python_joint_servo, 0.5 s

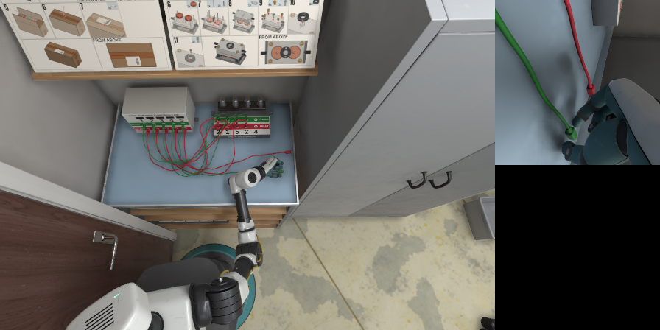R joints 18 17 92 -34 -80 1, 470 -486 912, -26 -69 -68, 94 -35 0, 10, tips 15 29 124, 15 65 126, 6 44 74, -10 40 66, -21 39 60. Torso joints 354. Base. Camera 99 -282 2094, 34 -5 -94, -19 -98 -1
arm.servo_j([0.308, 0.291, 1.601, -0.598, -1.395, 0.010])
arm.gripper.move(0.010)
arm.move_thumb(0.015, 0.029, 0.124)
arm.move_index(0.015, 0.065, 0.126)
arm.move_middle(0.006, 0.044, 0.074)
arm.move_ring(-0.010, 0.040, 0.066)
arm.move_little(-0.021, 0.039, 0.060)
torso.move(0.354)
base.move(0.000, 0.000, 0.000)

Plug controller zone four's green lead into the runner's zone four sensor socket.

arm.servo_j([0.305, 0.291, 1.599, -0.598, -1.390, 0.014])
arm.gripper.move(0.001)
arm.move_thumb(0.015, 0.034, 0.124)
arm.move_index(0.016, 0.057, 0.125)
arm.move_little(-0.021, 0.039, 0.059)
